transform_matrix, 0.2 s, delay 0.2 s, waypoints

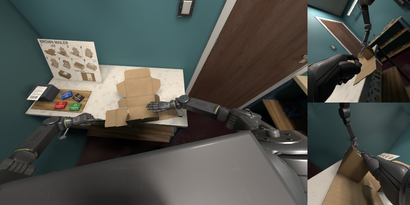R 409 -93 12, -3 51 -86, 25 84 49, 23, tips 42 89 62, 23 121 81, 3 129 86, -15 122 82, -34 105 70. L 410 313 37, 9 -58 -81, -11 80 -59, 0, tips 28 -68 79, 25 -94 101, 5 -33 57, -8 -31 53, -19 -31 49. Base. Camera 117 -12 670, 50 -10 -86, -19 -98 0
right matrix: -0.968 0.248 -0.032 0.409 0.197 0.838 0.509 -0.093 0.153 0.487 -0.860 0.012; gripper: 0.023; thumb: 0.042 0.089 0.062; index: 0.023 0.121 0.081; middle: 0.003 0.129 0.086; ring: -0.015 0.122 0.082; little: -0.034 0.105 0.070
left matrix: -0.990 -0.109 0.088 0.410 -0.140 0.802 -0.580 0.313 -0.007 -0.587 -0.810 0.037; gripper: 0.000; thumb: 0.028 -0.068 0.079; index: 0.025 -0.094 0.101; middle: 0.005 -0.033 0.057; ring: -0.008 -0.031 0.053; little: -0.019 -0.031 0.049
base: 0.000 0.000 0.000

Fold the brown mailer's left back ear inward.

right matrix: -0.968 0.248 -0.030 0.409 0.199 0.839 0.506 -0.092 0.151 0.484 -0.862 0.006; gripper: 0.025; thumb: 0.040 0.087 0.064; index: 0.022 0.120 0.082; ring: -0.015 0.121 0.082; little: -0.034 0.105 0.071
left matrix: -0.973 -0.196 0.123 0.459 -0.231 0.816 -0.530 0.285 0.004 -0.544 -0.839 0.019; thumb: 0.027 -0.066 0.080; index: 0.025 -0.093 0.102; middle: 0.005 -0.034 0.053; ring: -0.008 -0.032 0.049; little: -0.018 -0.031 0.047
